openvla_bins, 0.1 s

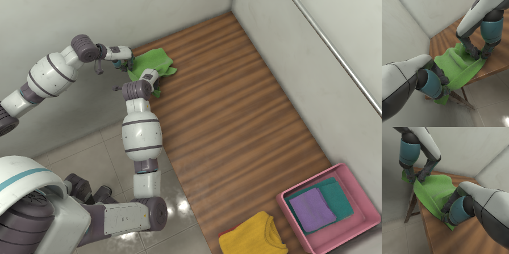R -183 -181 1254, 1 28 96, 32 -91 26, 0, tips 20 46 154, 29 67 156, 5 66 155. L -300 -281 1283, 3 31 95, -84 52 -15, 0, tips 22 -46 154, 32 -65 156, 6 -63 154. Base. Camera 1148, 0 -33 -94

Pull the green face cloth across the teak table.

128 128 128 128 128 128 0 128 128 128 128 128 128 128 128 128 128 128 128 128 128 128 0 128 128 128 128 128 128 128 128 128 128 128 128
